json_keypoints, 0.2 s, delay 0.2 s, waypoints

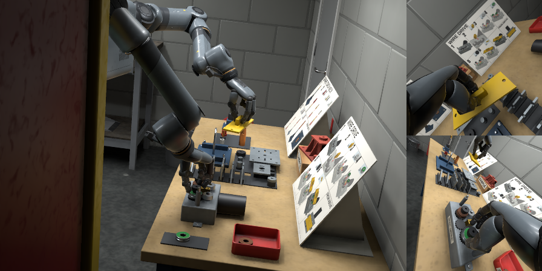R 496 -196 942, 6 10 -99, 45 88 11, 33, tips 16 22 124, 26 71 125, 6 72 124, -13 41 66. L 507 191 1045, 0 0 -100, -100 5 -1, 7, tips 17 -33 123, 24 -57 125, 6 -57 124, -14 -43 56. Base. Camera 929 -1528 1534, -29 91 -30, 94 33 10
{"right": {"points": [489.0, -207.8, 1061.7, 484.3, -219.4, 939.5, 508.1, -173.0, 945.4], "thumb": [16.5, 22.5, 124.0], "index": [25.7, 71.3, 124.6], "middle": [5.6, 71.6, 124.4], "ring": [-13.2, 40.7, 66.3]}, "left": {"points": [506.0, 191.6, 1165.4, 493.0, 191.8, 1045.3, 520.1, 190.5, 1045.4], "thumb": [16.8, -33.5, 123.0], "index": [24.4, -57.2, 124.7], "middle": [5.6, -57.1, 124.4], "ring": [-13.6, -43.3, 55.8]}, "base": [0.0, 0.0, 0.000]}

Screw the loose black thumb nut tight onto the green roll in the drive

{"right": {"points": [495.7, -209.2, 1054.7, 493.3, -220.5, 932.5, 506.6, -170.5, 938.7], "thumb": [16.8, 22.8, 123.0], "index": [25.8, 72.1, 124.4], "middle": [5.6, 71.4, 124.1], "ring": [-13.3, 40.8, 66.1]}, "left": {"points": [506.0, 191.8, 1164.9, 496.1, 192.2, 1044.9, 516.0, 191.4, 1044.9], "thumb": [22.2, -71.6, 103.9], "index": [22.4, -31.6, 111.0], "middle": [5.6, -38.0, 113.4], "ring": [-13.4, -43.4, 55.8]}, "base": [0.1, 0.0, 0.000]}
